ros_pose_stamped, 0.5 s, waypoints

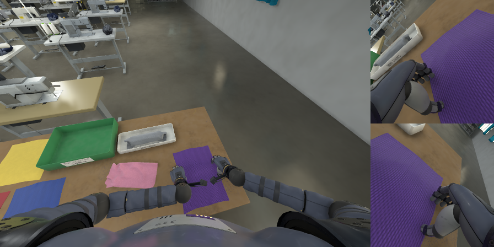R 374 -187 22, 3 1 -100, 97 25 3, 59, tips 15 10 125, 21 84 125, 4 84 125, -13 85 122, -27 87 109. L 320 23 22, 2 0 -100, -97 -25 -2, 59, tips 15 -10 124, 21 -84 125, 4 -83 125, -13 -84 121, -27 -87 110. Base. Head 0 52. Camera 125 0 785, 61 0 -79, 0 -100 0
right_pose: {position: {x: 0.3740, y: -0.1872, z: 0.0223}, orientation: {x: 0.611, y: 0.791, z: 0.012, w: 0.008}}
right_gripper: {position: 0.0591}
right_thumb: {thumb_x: 0.0148, thumb_y: 0.0100, thumb_z: 0.1245}
right_index: {index_x: 0.0212, index_y: 0.0841, index_z: 0.1251}
right_middle: {middle_x: 0.0037, middle_y: 0.0841, middle_z: 0.1253}
right_ring: {ring_x: -0.0126, ring_y: 0.0846, ring_z: 0.1216}
right_little: {little_x: -0.0275, little_y: 0.0869, little_z: 0.1093}
left_pose: {position: {x: 0.3202, y: 0.0225, z: 0.0218}, orientation: {x: -0.791, y: 0.612, z: -0.006, w: 0.007}}
left_gripper: {position: 0.0586}
left_thumb: {thumb_x: 0.0151, thumb_y: -0.0100, thumb_z: 0.1244}
left_index: {index_x: 0.0212, index_y: -0.0836, index_z: 0.1251}
left_middle: {middle_x: 0.0036, middle_y: -0.0835, middle_z: 0.1253}
left_ring: {ring_x: -0.0129, ring_y: -0.0839, ring_z: 0.1214}
left_little: {little_x: -0.0275, little_y: -0.0867, little_z: 0.1095}
base: {forward: 0.0000, left: 0.0000, turn_left: 0.000}
head: {pan: -0.002, tilt: 0.909}

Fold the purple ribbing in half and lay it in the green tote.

right_pose: {position: {x: 0.3730, y: -0.1875, z: 0.0138}, orientation: {x: 0.611, y: 0.791, z: 0.009, w: 0.004}}
right_gripper: {position: 0.0592}
right_thumb: {thumb_x: 0.0154, thumb_y: 0.0094, thumb_z: 0.1244}
right_index: {index_x: 0.0212, index_y: 0.0843, index_z: 0.1251}
right_middle: {middle_x: 0.0038, middle_y: 0.0843, middle_z: 0.1254}
right_ring: {ring_x: -0.0126, ring_y: 0.0848, ring_z: 0.1216}
left_pose: {position: {x: 0.3204, y: 0.0227, z: 0.0133}, orientation: {x: -0.791, y: 0.612, z: -0.006, w: 0.007}}
left_gripper: {position: 0.0585}
left_thumb: {thumb_x: 0.0152, thumb_y: -0.0097, thumb_z: 0.1244}
left_index: {index_x: 0.0212, index_y: -0.0830, index_z: 0.1251}
left_middle: {middle_x: 0.0036, middle_y: -0.0829, middle_z: 0.1253}
left_ring: {ring_x: -0.0129, ring_y: -0.0841, ring_z: 0.1214}
left_little: {little_x: -0.0275, little_y: -0.0866, little_z: 0.1096}
base: {forward: 0.0000, left: 0.0000, turn_left: 0.001}
